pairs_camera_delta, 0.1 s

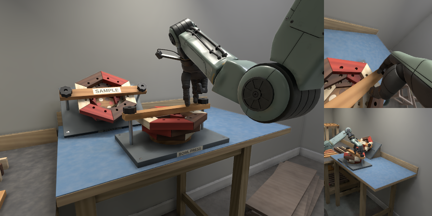R 119 -30 718, 1 98 21, 55 -18 81, 33, tips 20 19 148, 19 90 150, 8 53 89, -13 48 79. Base. Camera 281, -1 -98 -22

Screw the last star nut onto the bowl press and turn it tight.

position x=-3 y=-4 z=+13 rotation rx=+0.1 ry=-0.3 rz=+0.3 grip=+1 thumb thumb_x=+0 thumb_y=+0 thumb_z=+0 index index_x=+0 index_y=+3 index_z=+0 middle middle_x=+0 middle_y=+0 middle_z=-1 ring ring_x=+0 ring_y=+0 ring_z=+0 | base forward=+0 left=+0 turn_left=+0.0
